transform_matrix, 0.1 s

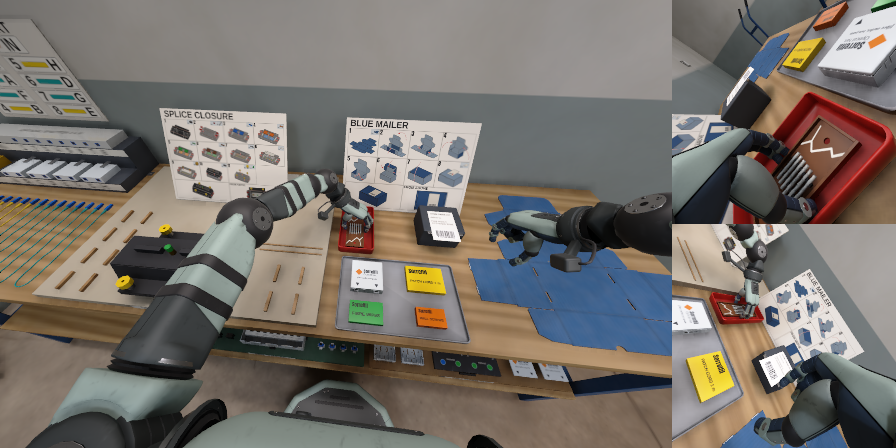R 418 -296 220, -1 0 -100, 94 33 -1, 29, tips 13 11 104, 13 68 106, 5 36 62, -9 34 55. L 616 -9 16, 1 0 -100, 0 100 0, 54, tips 13 -6 104, 20 -72 106, 5 -72 105, -9 -36 47. Base. Head 6 49. Camera 132 6 585, 65 7 -75, 10 -99 0
right matrix: -0.330 0.944 -0.009 0.418 0.944 0.330 0.000 -0.296 0.003 -0.009 -1.000 0.220; gripper: 0.029; thumb: 0.013 0.011 0.104; index: 0.013 0.068 0.106; middle: 0.005 0.036 0.062; ring: -0.009 0.034 0.055
left matrix: -1.000 0.000 0.010 0.616 0.000 1.000 -0.004 -0.009 -0.010 -0.004 -1.000 0.016; gripper: 0.054; thumb: 0.013 -0.006 0.104; index: 0.020 -0.072 0.106; middle: 0.005 -0.072 0.105; ring: -0.009 -0.036 0.047
base: 0.000 0.000 0.000
head: 0.103 0.851

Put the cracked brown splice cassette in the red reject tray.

right matrix: -0.330 0.944 -0.010 0.418 0.944 0.330 0.000 -0.297 0.003 -0.009 -1.000 0.219; index: 0.013 0.068 0.105; middle: 0.005 0.037 0.062
left matrix: -1.000 0.000 0.008 0.616 0.000 1.000 -0.002 -0.009 -0.008 -0.002 -1.000 0.016; gripper: 0.039; thumb: 0.014 -0.015 0.104; index: 0.020 -0.069 0.106; middle: 0.005 -0.067 0.105
